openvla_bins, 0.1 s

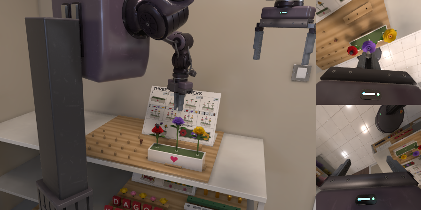R 312 -122 653, -3 96 29, -70 -23 68, 110. L 92 10 1133, -4 96 29, 64 25 -73, 15. Base. Camera 622, 3 -96 -29

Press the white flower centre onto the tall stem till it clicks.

128 128 128 128 128 128 255 129 129 128 128 128 128 0 128 128 128
